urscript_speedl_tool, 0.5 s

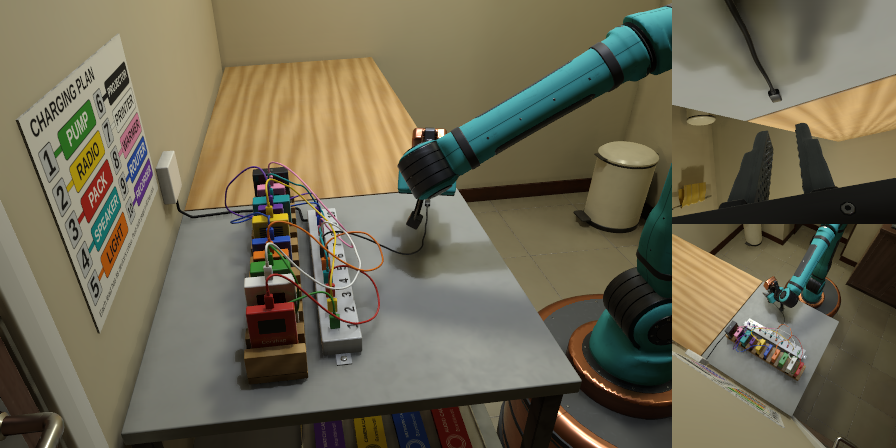R 174 538 994, 14 59 79, -98 0 17, 22. Base. Camera 1399, -2 53 85, 100 4 0

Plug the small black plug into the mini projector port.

speedl(in_tool([0.006, 0.001, 0.005, 0.00, 0.00, 0.00]), a=5)
rq_move(204)
set_base([0.000, 0.000, 0.000])
